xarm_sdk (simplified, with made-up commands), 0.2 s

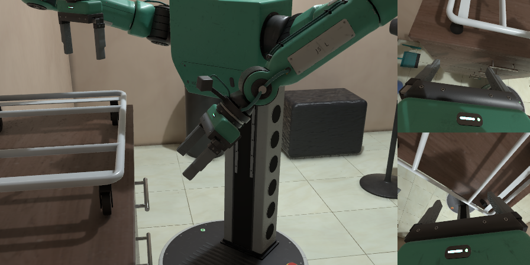R 527 -111 261, 0 0 -100, 0 -100 0, 110. L 582 249 86, 49 -49 -72, -71 -71 -1, 110. Camera 1236 776 467, -74 -56 -36, -60 80 -1
right.set_servo_cartesian([526.8, -111.2, 261.2, 179.9, 0.1, 0.0])
right.set_gripper_position(850)
left.set_servo_cartesian([582.1, 249.1, 86.0, -179.4, -44.0, -45.4])
left.set_gripper_position(850)

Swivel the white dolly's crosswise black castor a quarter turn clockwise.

finish()
